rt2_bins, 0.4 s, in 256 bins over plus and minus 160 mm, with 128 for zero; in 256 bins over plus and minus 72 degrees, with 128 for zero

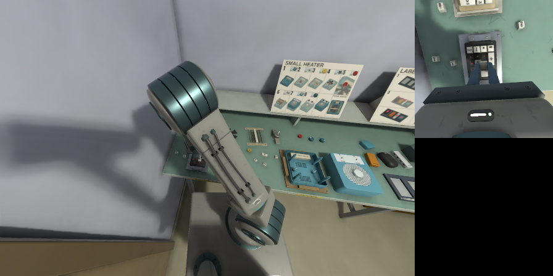R 400 200 80, 29 -4 -95, -13 -99 0, 17. Base. Camera -3 151 767, 60 1 -80, 1 -100 0

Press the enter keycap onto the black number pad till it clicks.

0 114 116 122 128 128 128 225 128 128 128
